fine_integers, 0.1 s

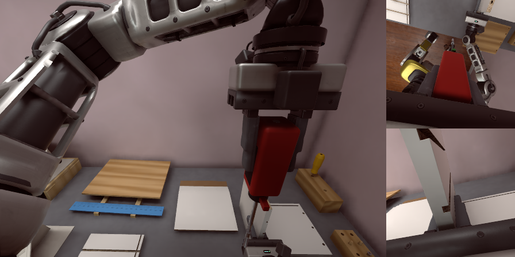R 530 61 845, 86 51 0, 51 -86 0, 15. L 325 55 1232, -14 -8 -99, 51 -86 0, 42. Base. Head 31 27. Camera 119 48 1370, 77 46 -45, 52 -86 0
53015,6051,84467,-19190,-5242,-19211,1477,32522,5485,123156,29834,8129,-2494,4176,0,0,0,5448,4629

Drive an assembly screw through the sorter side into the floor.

53100,6103,85667,-19197,-5335,-19266,23,32481,5490,123277,29833,8128,-2486,3169,-34,10,-2,5456,4631
